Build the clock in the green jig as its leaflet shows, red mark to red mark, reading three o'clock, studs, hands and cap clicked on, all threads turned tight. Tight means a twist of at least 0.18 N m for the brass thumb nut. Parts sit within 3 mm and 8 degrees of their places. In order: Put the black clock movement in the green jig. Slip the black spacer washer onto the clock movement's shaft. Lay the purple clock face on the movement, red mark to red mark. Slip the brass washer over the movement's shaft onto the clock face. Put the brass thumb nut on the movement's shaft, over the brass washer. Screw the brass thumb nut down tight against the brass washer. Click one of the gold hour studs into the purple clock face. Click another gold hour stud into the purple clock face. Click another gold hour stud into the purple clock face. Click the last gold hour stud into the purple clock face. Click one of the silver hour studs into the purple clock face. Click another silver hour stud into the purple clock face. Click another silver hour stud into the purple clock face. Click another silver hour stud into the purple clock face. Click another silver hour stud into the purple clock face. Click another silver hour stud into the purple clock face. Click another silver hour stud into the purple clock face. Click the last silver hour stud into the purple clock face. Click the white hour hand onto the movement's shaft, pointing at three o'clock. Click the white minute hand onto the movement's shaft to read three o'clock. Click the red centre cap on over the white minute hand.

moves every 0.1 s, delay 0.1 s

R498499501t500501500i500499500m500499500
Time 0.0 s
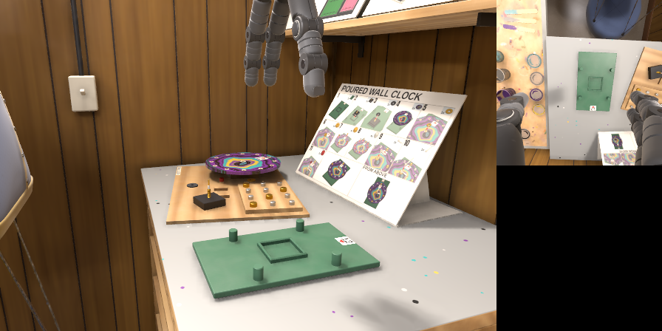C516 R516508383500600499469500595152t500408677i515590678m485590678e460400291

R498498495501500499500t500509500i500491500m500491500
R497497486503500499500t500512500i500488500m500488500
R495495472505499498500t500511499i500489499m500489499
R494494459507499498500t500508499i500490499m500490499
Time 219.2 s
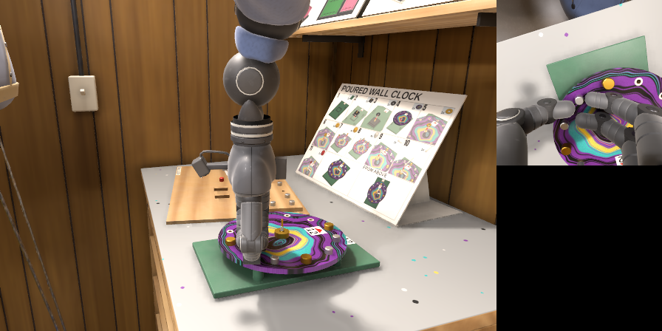C516 R505574388500600503500497600008t500482658i515518660m485507656e504447287

R501484516m500509503
R505485529t500499501m500505502
R509489544e524494539
R511492556e528496551
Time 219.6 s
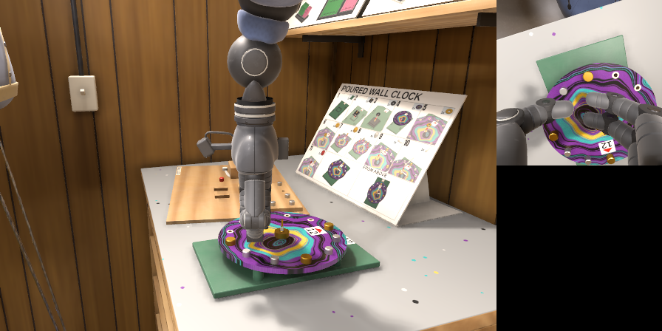C516 R507568397500600503500497600014t500481658i515518660m485517659e508444293

R512495563e528499558
R511498564e524503561
R511502564e520506558
R511505563
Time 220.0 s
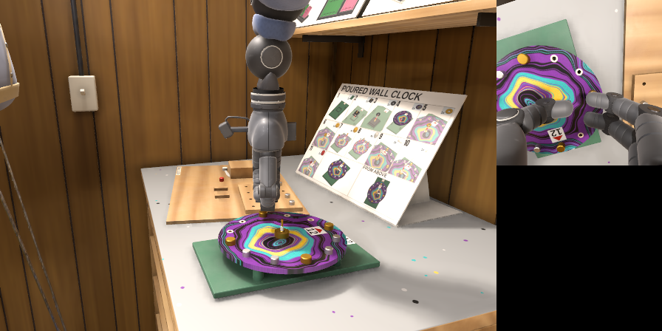C516 R513567424500600502500498600015t500480659i515518660m485517659e520443319

R512508560
R511511556e509512551
R508516545e505513541
R505518531e503513529
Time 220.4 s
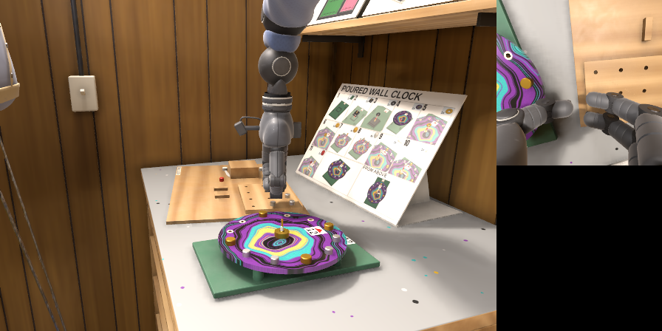C516 R518572450500600502500498600015t500480659i515518660m485517659e527447346

R502517516
R500514505
R500507501
R499506500
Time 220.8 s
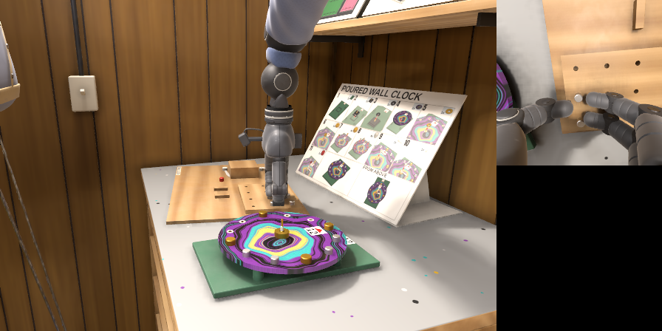C516 R520579456500600502500498600015t500480659i515518660m485517660e527452355

R499503500
hold
hold
hold
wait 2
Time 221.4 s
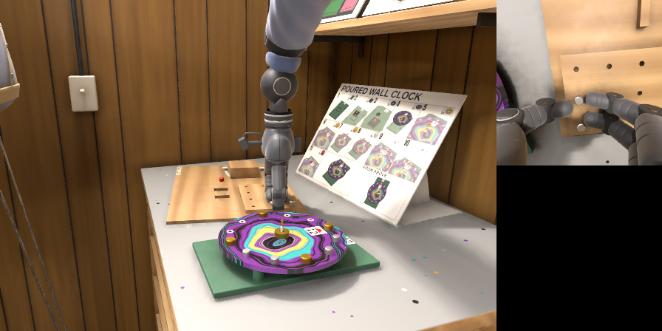C516 R520581456500600503500497600015t500480659i515518660m485517660e527453355

hold
R498498500
hold
R499499500
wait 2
R498498501
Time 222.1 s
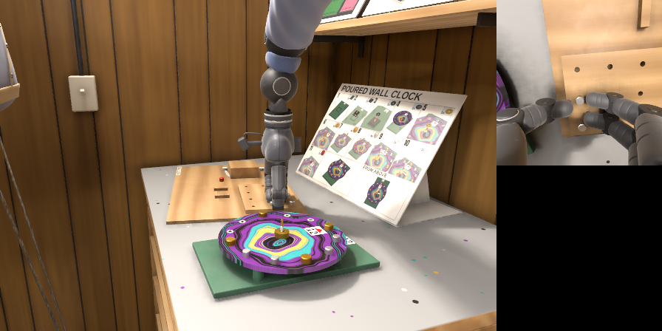C516 R520581456500600503500497600015t500480659i515518660m485517660e527453355

R497498500
hold
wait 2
Rt500506500i500495500m500496501
hold
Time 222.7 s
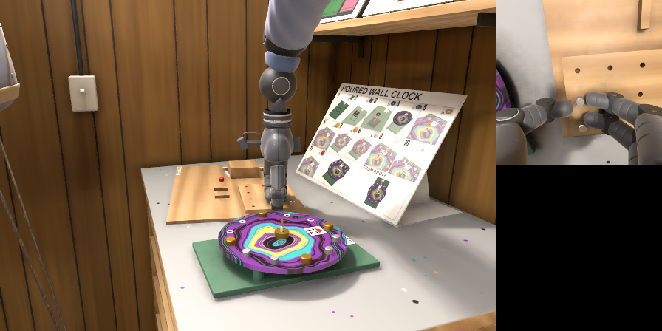C516 R519581456500600503500497600015t500480659i515518660m485517660e527453355

Rt500506500i500495500m500495501
Rt500504500i500494500m500495500
Rt500501500i500498500m500494500
Rt500499499i500499499m500494499
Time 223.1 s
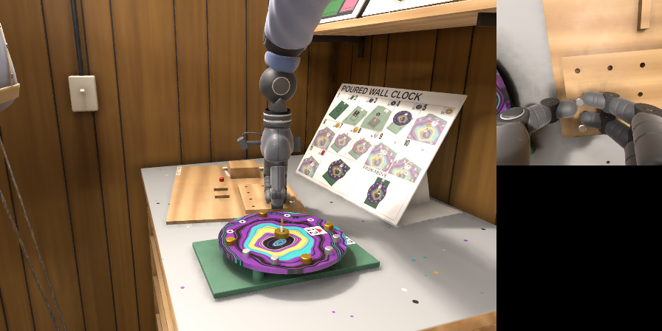C516 R519580456500600503500497600004t500486659i515514661m485512661e527453355

Rt500501498i500497498m500499499
Rt500503497i500496497m500500498
R499495501i500496498
R498490501t500504498m500499499
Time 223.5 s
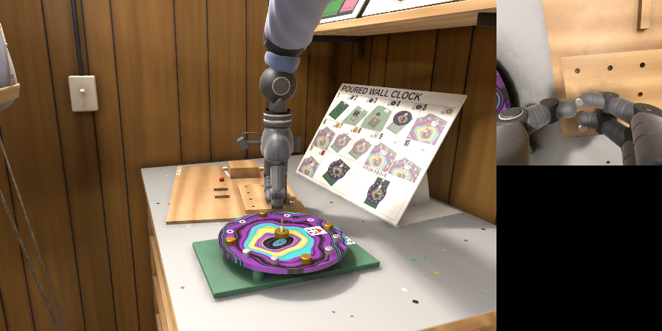C516 R519581456500600503500497600003t500486659i515513661m485508659e527453355

R497484497500499500500i500495498
R494479490500497500500
R489477478500494500500e498485475
R481479465500491500500e496484464
